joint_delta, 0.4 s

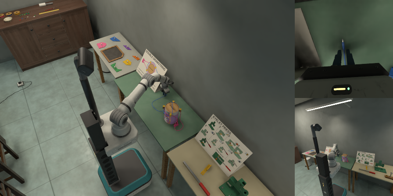R joints -24 73 61 0 45 25, 688 280 24, 1 0 -100, -1 -100 0, 15. Torso joints 611. Base. Camera -224 -936 1718, 33 57 -76, 86 -52 -2

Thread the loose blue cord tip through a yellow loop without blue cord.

R497501513500486503500 B500500500
